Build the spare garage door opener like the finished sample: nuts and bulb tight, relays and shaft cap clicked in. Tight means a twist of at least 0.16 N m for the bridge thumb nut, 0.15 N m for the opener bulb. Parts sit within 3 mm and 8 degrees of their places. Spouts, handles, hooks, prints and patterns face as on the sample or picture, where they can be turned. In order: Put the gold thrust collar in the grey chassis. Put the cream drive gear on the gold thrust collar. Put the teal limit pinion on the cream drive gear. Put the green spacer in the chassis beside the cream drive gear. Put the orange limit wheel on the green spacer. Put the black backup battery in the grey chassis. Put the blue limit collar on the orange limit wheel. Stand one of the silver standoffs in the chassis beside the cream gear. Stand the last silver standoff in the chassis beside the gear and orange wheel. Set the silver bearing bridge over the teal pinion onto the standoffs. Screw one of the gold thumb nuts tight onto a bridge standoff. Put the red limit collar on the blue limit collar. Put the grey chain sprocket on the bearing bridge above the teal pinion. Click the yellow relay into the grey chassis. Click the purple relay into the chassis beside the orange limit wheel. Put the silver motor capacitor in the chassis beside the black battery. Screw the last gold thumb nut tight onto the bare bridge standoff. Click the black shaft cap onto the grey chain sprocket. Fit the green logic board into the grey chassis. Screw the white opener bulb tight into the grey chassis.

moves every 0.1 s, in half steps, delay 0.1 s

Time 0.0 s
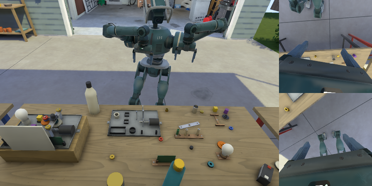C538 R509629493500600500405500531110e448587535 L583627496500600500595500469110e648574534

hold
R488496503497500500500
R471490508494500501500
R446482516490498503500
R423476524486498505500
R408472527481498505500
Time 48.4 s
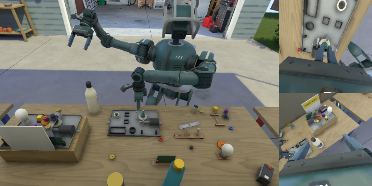C538 R410591467468568434410500543110e440611551 L498662415500600500500500600013e571598394

hold
hold
hold
L503516500
L504532498
L502534497
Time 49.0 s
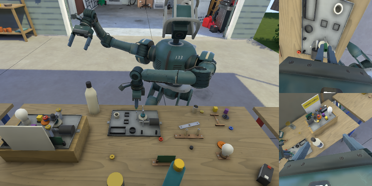C538 R410591467468568434410500543110e440611551 L497662415499600500501500600013e569599395

L501524498
L500518500
L500514500
L500508500
hold
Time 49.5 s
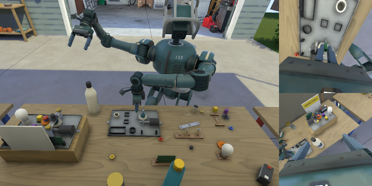C538 R410591467468568434410500543110e440611551 L497668415499600500501500600013e569602394

hold
L500516500
L500532500
L500550500e496518499
L500558500
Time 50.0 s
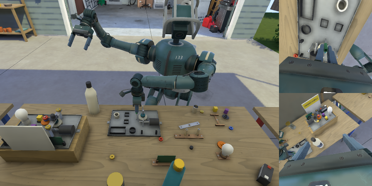C538 R410591467468568434410500543110e440611551 L497672415500600500501500600013e569604394

L500558500
L500550500
L498534499
L500522500500500500510
L500510497500500500509
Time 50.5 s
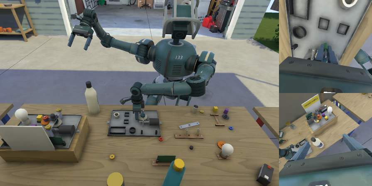C538 R410591467468568434410500543110e440611551 L497686415500600500501500600013e567610394

hold
L500500500
hold
hold
hold
L500480500
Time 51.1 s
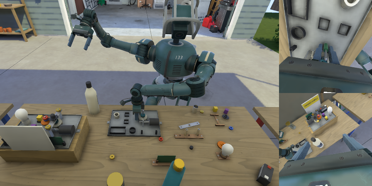C538 R410591467468568434410500543110e440611551 L497687415500600500501500600022e567611394

L500458500
L500432500
L507416498500500500514
L530418488500496500500
L557438479500494500500
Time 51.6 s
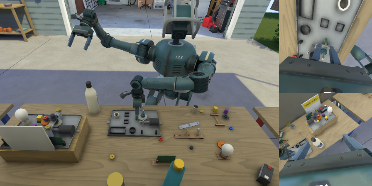C538 R410591467468568434410500543110e440611551 L498672415499600500501500600031e569604394

L580468469500490500500
L592494463500488500500
L598508460501488498500
L596508461501488498500e596496478
L598508460500488497500e601494485
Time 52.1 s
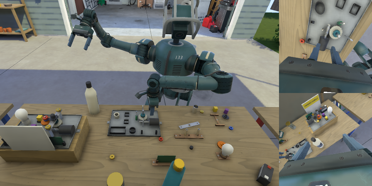C538 R410591467468568434410500543110e440611551 L521667405499600500491500600036e590599386

L598508460498488499500
L598510460500488500500
L598508460501488498500
L598508460501488498500
L596508461500488500500
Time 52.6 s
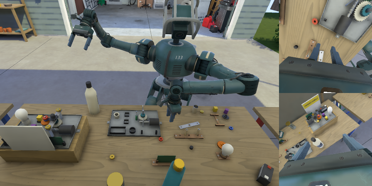C538 R410591467468568434410500543110e440611551 L544668396499600500481500598036e618600384

L596508461500488500500e600512528
L596506461498488499500
L596506461500488500500
L596508461501488498500
L595508460501488498500
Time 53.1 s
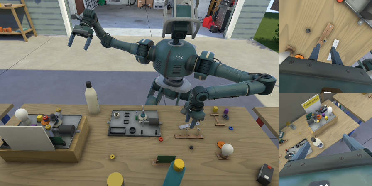C538 R410591467469568434410500543110e440611551 L573671384499600500469500595036e645605392

L595508460500488500500
L598508460500488500500
L598508460498488499500
L595508460498488499500
L595508460500488500500
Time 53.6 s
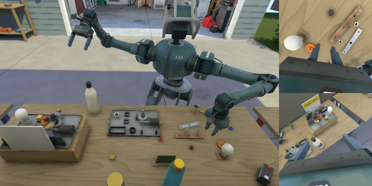C538 R410591467468568434410500543110e440611551 L599673374499600500459500591036e665614407

L588516462500488500500
L577524466501490498500
L549530480500494497500
L522534492498496499500
L504522498
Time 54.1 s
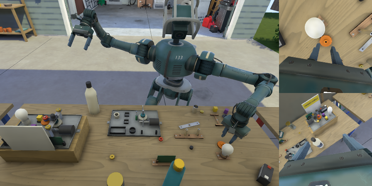C538 R410591467468568434410500543110e440611551 L618678366500600500451500587036e673618417

L500508500500500500500
hold
hold
L496516502
L495532503
L496542505
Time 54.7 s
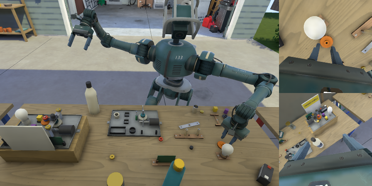C538 R410591467468568434410500543110e440611551 L618682366500600500451500587036e673619417

L499544504
L499536502
L500528500
L500516500
hold
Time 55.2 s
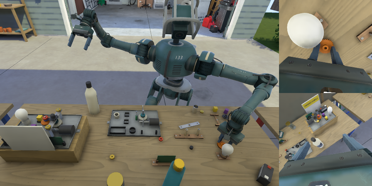C538 R410591467468568434410500543110e440611551 L618691367500600500451500587035e672619416

L500506500502500501478
hold
hold
hold
hold
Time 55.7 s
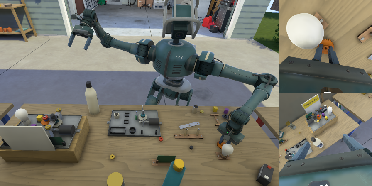C538 R410591468468568434410500543110e440611551 L617691367500600499451500587018e672619416

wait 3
L502488501
L499466502
L489436504500500500500
L474422510498500499500
L444436522
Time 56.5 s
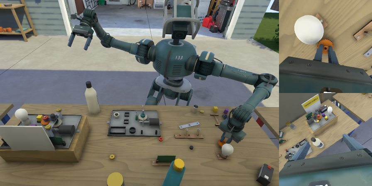C538 R410591467468568434410500543110e440611551 L617685367500600500451500587018e673619417

L418462533
Re501500498 L406482538e458472449
L402490540
L404490539
L405492540
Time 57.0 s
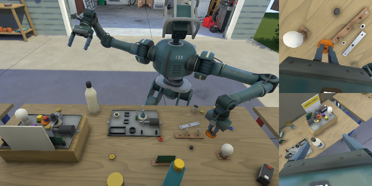C538 R410591467468568434410500543110e440611551 L596674375500600499451501587018e665613406

L402490540
L402490540e417466447
L404490539501500498500e407464450
L404490539e405470456
L404490539e402476463
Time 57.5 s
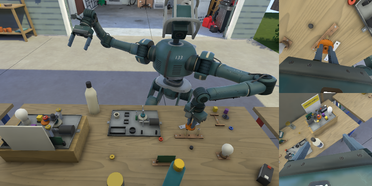C538 R410591467468568434410500543110e440611551 L570672386500600499451501587018e644605392

L405490537e403478472
L401488539
L401490539
L402490540
L404490539
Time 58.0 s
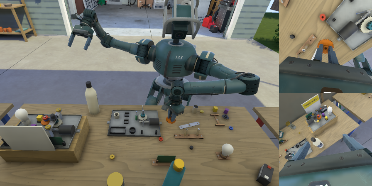C538 R410591467468568434410500543110e440611551 L543669396500600500451500587018e616599384

L404490539
L402490537e399490515
L402490537e401492522
L402490537e401496529
L408492537
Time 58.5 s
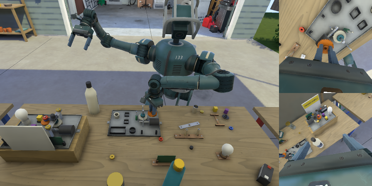C538 R410591467468568434410500543110e440611551 L517666407500600500451500587018e589597387

L413490536
L433492527
L456496517
L478498508
hold
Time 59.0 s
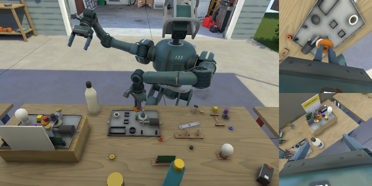C538 R410591467468568434410500543110e440611551 L498665414500600500451500587018e570598395

hold
hold
L500516500
L499530502
L499530502
